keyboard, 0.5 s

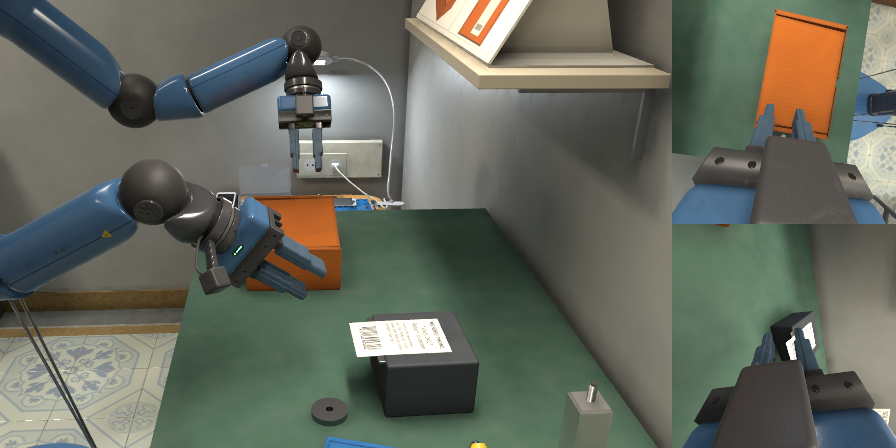R -33 417 796, 77 60 22, 61 -79 -2, 30. L -47 397 1192, 7 85 -53, -100 3 -7, 28. Base. Camera 542, 1 40 92, 100 -1 0

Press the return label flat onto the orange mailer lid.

R> d13 f27 s66 k5 e4 l20
